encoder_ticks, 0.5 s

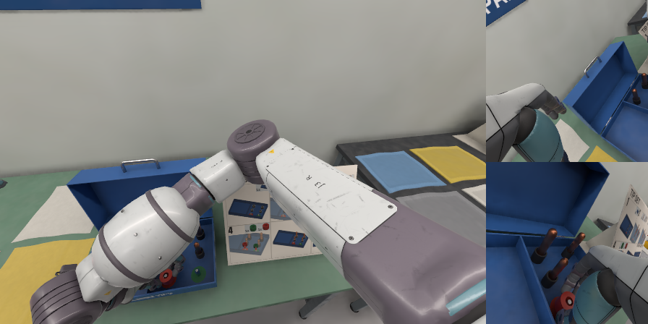R joints 102 -9 -112 109 -111 115 -7, 414 181 41, 3 -6 -100, 63 -78 6, 27, tips 21 34 153, 30 82 155, 6 81 154. L joints 80 110 -52 125 108 -52 -10, 487 496 357, 1 1 -100, -90 44 -1, 119, tips 22 14 152, 30 -130 154, 6 -130 154. Torso joints 479. Base. Head -10 42. Camera 199 -14 649, 73 -13 -67, -17 -98 0
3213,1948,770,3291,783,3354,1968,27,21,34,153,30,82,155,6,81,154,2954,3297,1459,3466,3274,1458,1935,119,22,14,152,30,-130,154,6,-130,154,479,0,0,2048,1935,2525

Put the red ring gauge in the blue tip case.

3203,1949,768,3287,773,3355,1966,11,23,49,149,29,71,152,7,77,152,2953,3297,1458,3466,3274,1459,1935,119,22,14,152,30,-130,154,6,-130,154,479,0,0,2048,1935,2525
